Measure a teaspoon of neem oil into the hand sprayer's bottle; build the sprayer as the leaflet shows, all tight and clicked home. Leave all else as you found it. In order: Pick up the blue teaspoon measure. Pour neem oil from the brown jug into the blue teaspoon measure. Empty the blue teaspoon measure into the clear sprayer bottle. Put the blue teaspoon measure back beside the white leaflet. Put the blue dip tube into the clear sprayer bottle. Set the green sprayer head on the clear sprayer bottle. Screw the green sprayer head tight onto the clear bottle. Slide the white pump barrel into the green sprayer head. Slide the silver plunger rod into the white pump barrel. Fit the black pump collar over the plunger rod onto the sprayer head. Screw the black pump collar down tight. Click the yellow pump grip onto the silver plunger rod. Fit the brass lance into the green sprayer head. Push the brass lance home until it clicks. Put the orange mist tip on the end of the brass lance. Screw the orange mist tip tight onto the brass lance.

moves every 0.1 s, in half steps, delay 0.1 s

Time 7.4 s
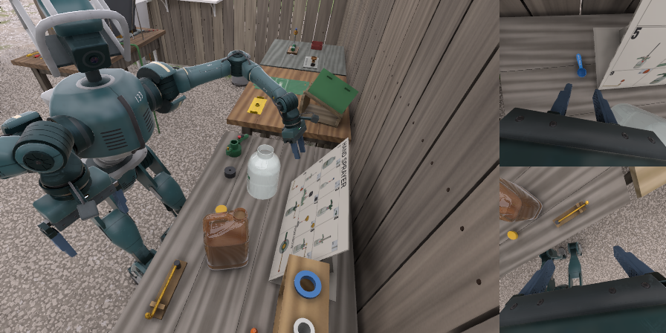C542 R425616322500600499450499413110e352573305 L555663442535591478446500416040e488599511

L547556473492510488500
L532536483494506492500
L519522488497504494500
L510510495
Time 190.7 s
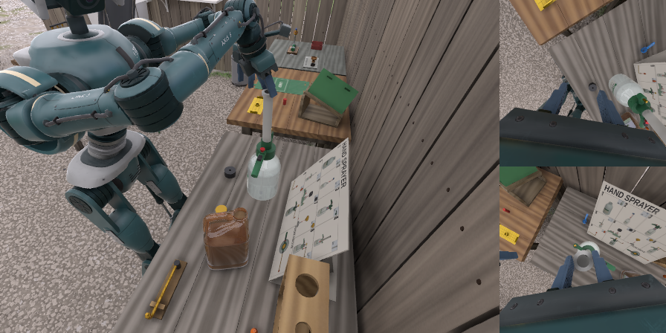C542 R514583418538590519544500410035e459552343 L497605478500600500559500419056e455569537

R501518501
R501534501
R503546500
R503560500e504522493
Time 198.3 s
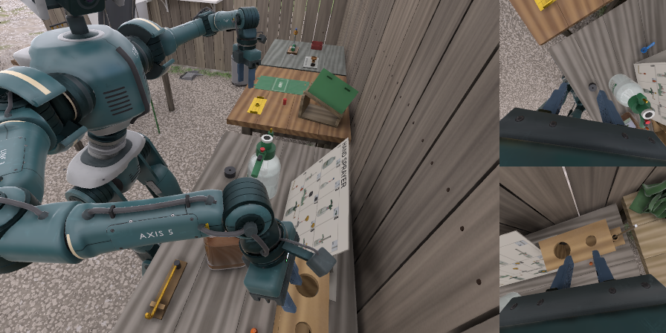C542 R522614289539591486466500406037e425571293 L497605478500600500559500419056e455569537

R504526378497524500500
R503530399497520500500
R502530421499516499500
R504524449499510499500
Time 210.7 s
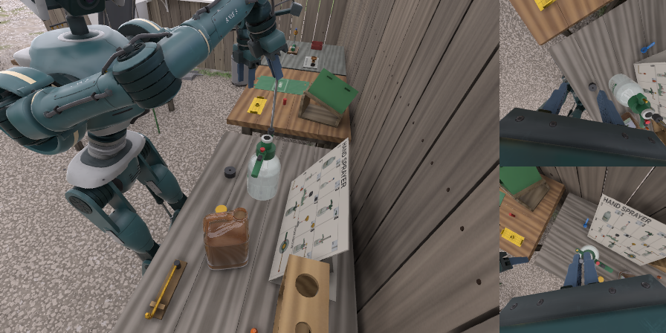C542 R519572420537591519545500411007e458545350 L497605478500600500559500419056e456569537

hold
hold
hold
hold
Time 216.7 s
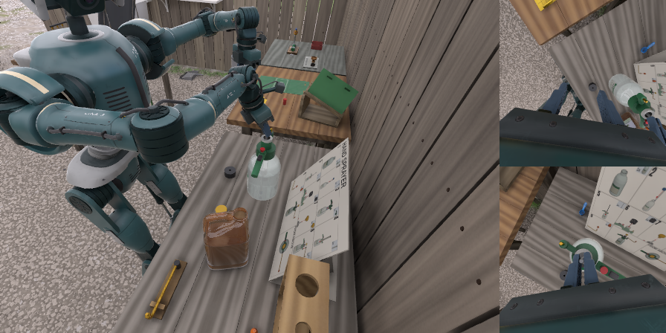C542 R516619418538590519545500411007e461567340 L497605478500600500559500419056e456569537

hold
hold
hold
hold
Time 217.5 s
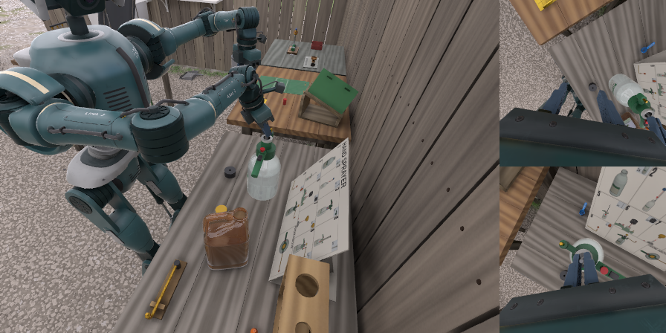C542 R516619418538590519545500411007e461567340 L497605478500600500559500419056e456569537

hold
hold
hold
hold
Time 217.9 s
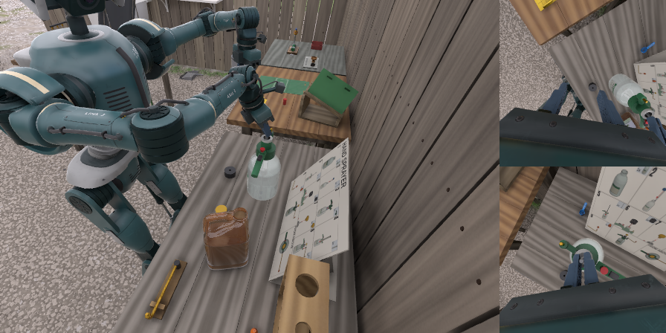C542 R516619418538590519545500411007e461567340 L497605478500600500559500419056e456569537

R501500499500500500517
hold
hold
hold
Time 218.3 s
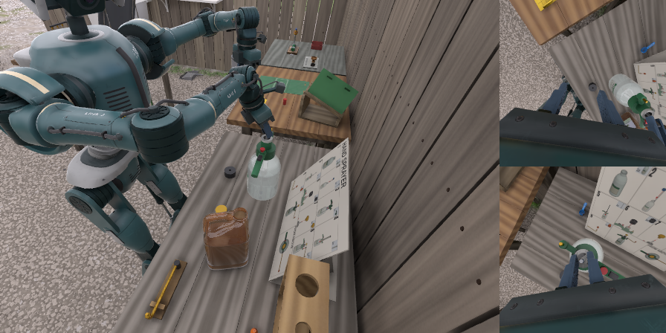C542 R516619418538590519545500411017e461567340 L497605478500600500559500419056e456569537

R499500501500500500507
hold
R500500500
R500498500
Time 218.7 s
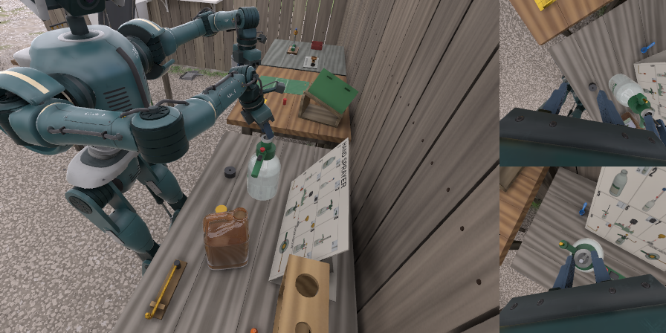C542 R516619418538590519545500411031e461567340 L497605478500600500559500419056e456569537

R500496500
R500484500 L498502493500492500500
R500470500 L495504485500478500503
R497454492 L487510469500458500500
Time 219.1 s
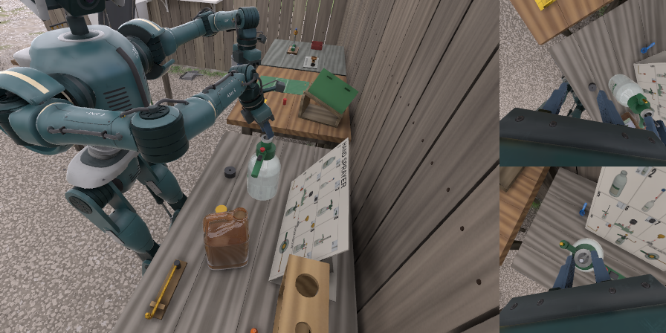C542 R516617418538590519545500411031e461566340 L497605477500600500560500420056e456569537

R491442483500500503500 L483516457500440500500
R477444463499500504500 L478526444501420501500
R465454441496500507500 L476534437501406501504
R451470414496500510500e466474428 L476544437500398500500
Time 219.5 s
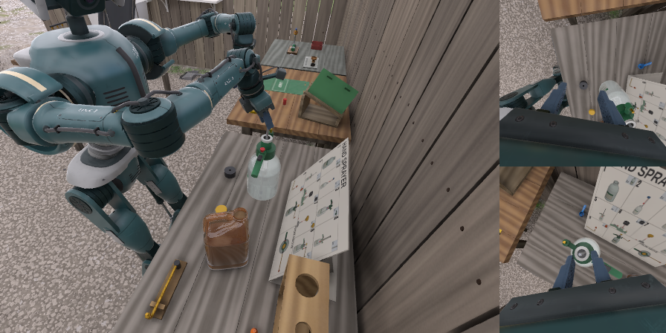C542 R514607415537591519545500411031e460561337 L493608469500600500587500451059e460569534

R438482396495500512500e454482411 L476550440500398500500
R429488385493500513500e444494405 L478556447500398500500e534504472
R429490383494500516500e438500408 L481560450500398500503
R430492381494500516500e430500411 L484564455500398500500
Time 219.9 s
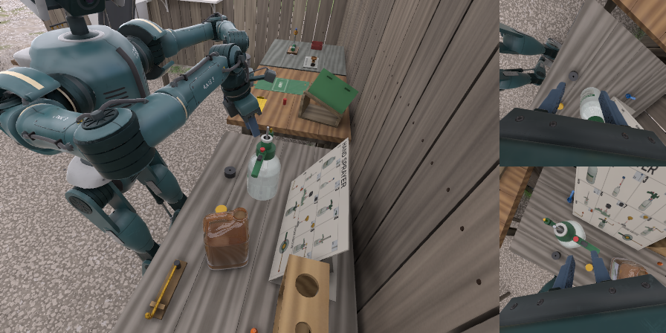C542 R502602394531594515545500411031e451558319 L489619456500600500598500521063e468570527

R427494381494500516500 L484568461500398500500
R427494381492500514500 L486572465500398500500
R427496381492500514500 L487572467500398500500
R427496381494500516500 L490576472500396500500
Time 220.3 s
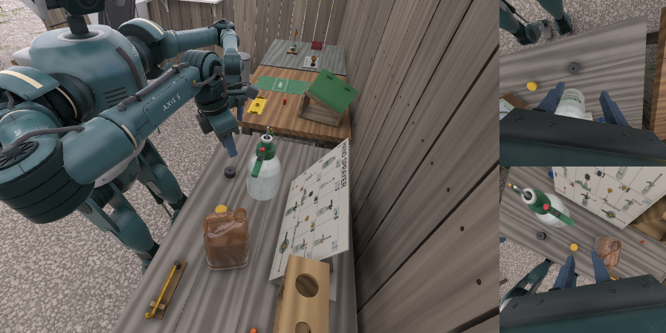C542 R487600369521597511545500411031e435559301 L486633448500600500558500581066e474575521

R426498380494500516500e402508444 L491576475500396500500
R429502383492500514500 L492576479500398500500
R430504384492500514500 L492580482500398500500e509540478
R436510395495500514500 L494580486500400500500
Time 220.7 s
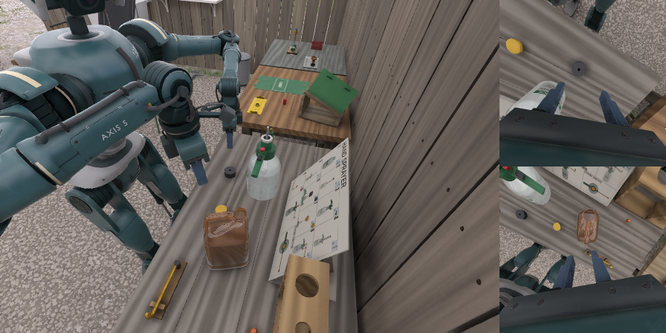C542 R472599344512599506545500411031e414562289 L484649442500600500488500599066e477583516

R442516403493500513500 L497578489500400500500
R449520417495500512500 L498572490500408500500
R458522431495500509500 L498564493500418500500
R471520452496500507500 L497548494500438500500
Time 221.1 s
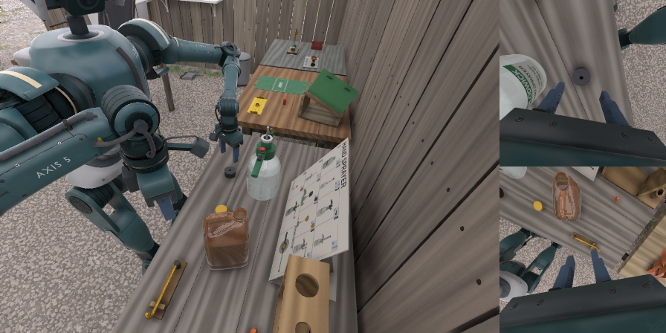C542 R460602324503600502545501411031e397566284 L483665440500600500427500568066e477593512

R482516470 L499532499500458500500
R491510486 L501516499500478500500
R497504494499500501500
hold
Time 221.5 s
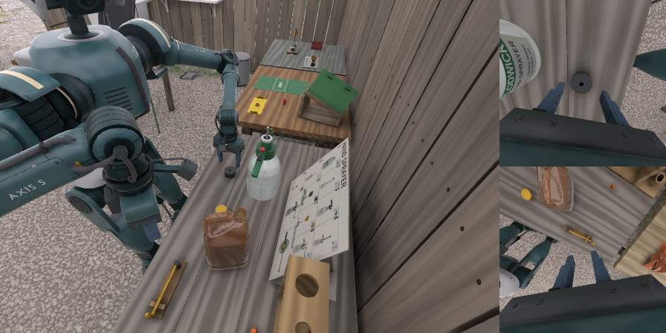C542 R456605317500600501545501411031e391569283 L482673439500600500408500540066e476598511

hold
hold
hold
hold
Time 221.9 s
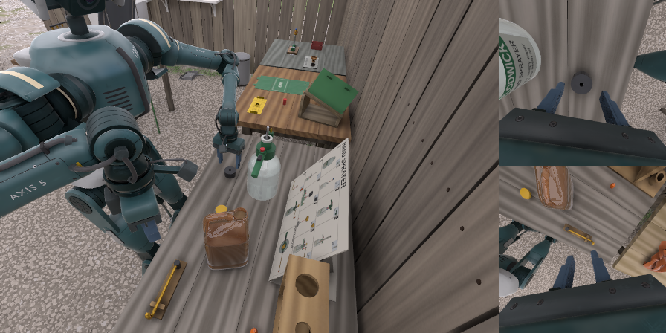C542 R456605317500600500545501411031e391568283 L482673439500600500408500540066e476598511

hold
L500508500
L500518500e503502494
L501532499
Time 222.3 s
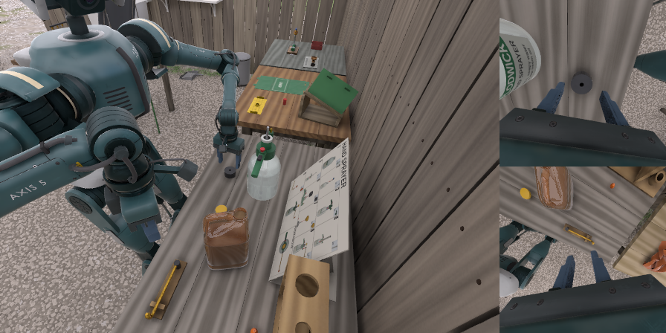C542 R456605317500600500545500411031e391568283 L483673439500600500408500540066e476599511

L504540501
L501542501
L501536501
L501526499
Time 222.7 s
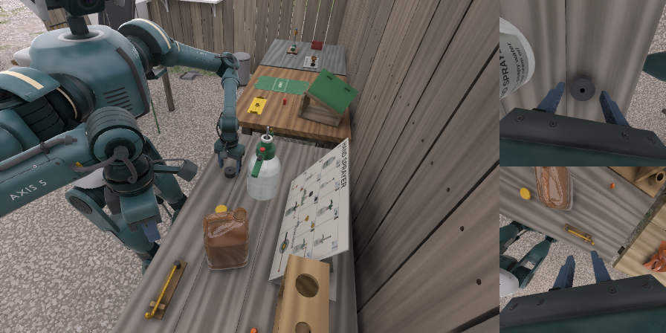C542 R456605317500600500545500411031e391569283 L483681439500600500408500540066e476601509

L500518500
hold
L500502500
hold
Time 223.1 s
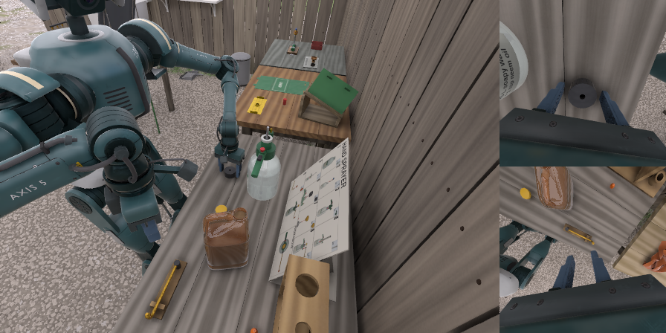C542 R456605317500600500545500411031e391568283 L483685439500600500408500540066e476603508

L501500499500500500460
L500500500500500500460
L500500500500500500460
L500500500500500500460
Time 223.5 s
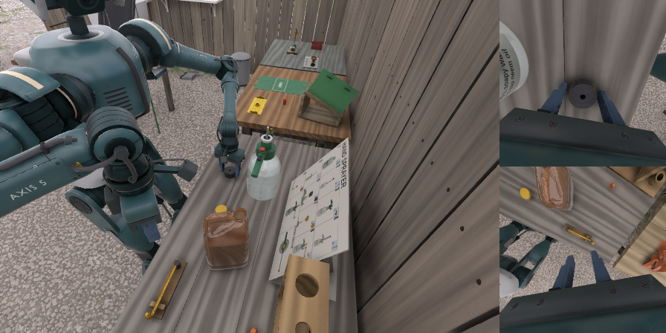C542 R456605317500600500545500411031e391569283 L483685439500600500408500540054e476603508

L500500500500500500460
L500500500500500500490
L500500500500500500490
L500500500500500500490
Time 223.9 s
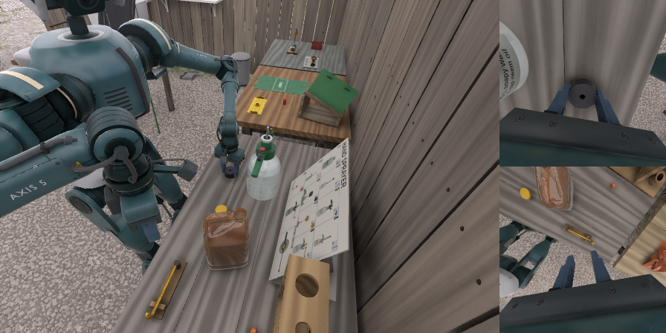C542 R456605317500600500545500411031e391569283 L483685439500600500408500540046e476603508

hold
hold
hold
hold
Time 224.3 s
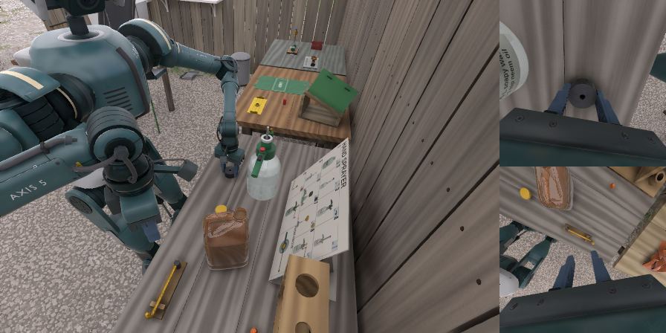C542 R456605317500600500545500411031e391569283 L483685439500600500408500540046e476603508

hold
hold
hold
L500494500
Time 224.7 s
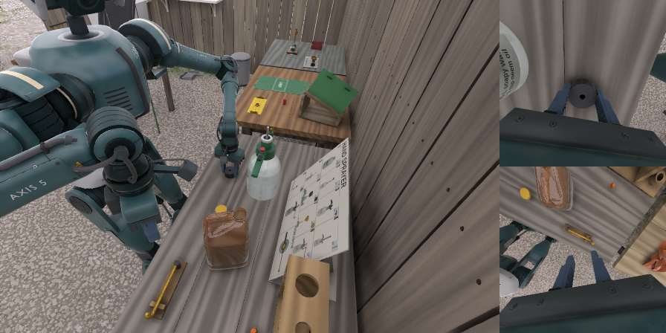C542 R456605317500600500545500411031e391569283 L483685439500600500408500540046e476603508

L500484500
L501464501
L500442500
L503416497500496500500e510460509
